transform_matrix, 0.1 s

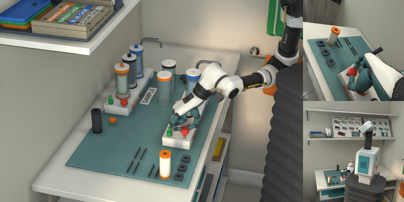R 347 -318 893, 2 1 -100, 94 -33 2, 14, tips 18 26 107, 18 65 108, 7 45 63, -10 42 56, -22 42 51. Base. Camera 1228 858 1889, -46 -72 -51, -84 54 -1
matrix: 0.334 0.942 0.021 0.347 0.942 -0.334 0.013 -0.318 0.020 0.015 -1.000 0.893; gripper: 0.014; thumb: 0.018 0.026 0.107; index: 0.018 0.065 0.108; middle: 0.007 0.045 0.063; ring: -0.010 0.042 0.056; little: -0.022 0.042 0.051
base: 0.000 0.000 0.000

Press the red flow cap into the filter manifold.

matrix: 0.333 0.943 0.019 0.347 0.943 -0.334 0.015 -0.317 0.021 0.013 -1.000 0.888; gripper: 0.000; thumb: 0.018 0.033 0.103; index: 0.019 0.057 0.105; ring: -0.011 0.042 0.056; little: -0.021 0.041 0.052
